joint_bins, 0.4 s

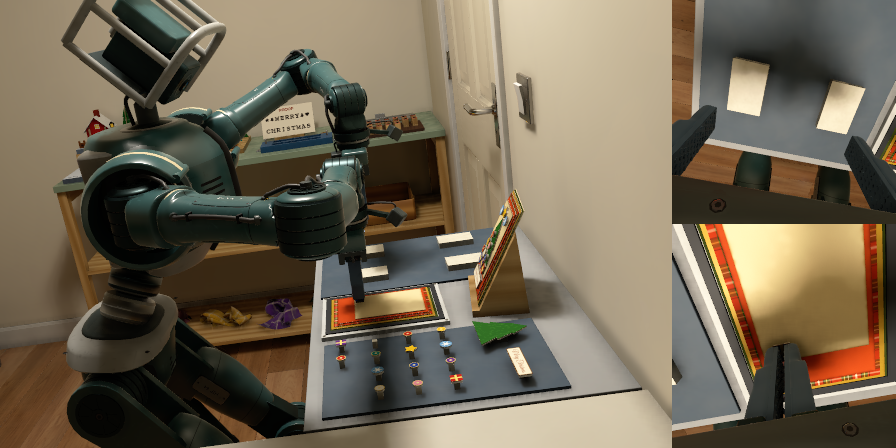R joints 91 36 -94 122 -91 86 -94, 350 -94 32, -1 2 -100, 0 -100 -2, 4. L joints 116 37 -105 117 -71 82 -104, 376 116 122, -1 0 -100, 0 -100 0, 110. Torso joints 289. Base. Camera 388 -1293 535, -5 95 -30, 99 0 -15

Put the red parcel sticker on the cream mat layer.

132 153 132 127 134 133 141 64 128 128 128 128 128 128 128 254 128 128 128 128
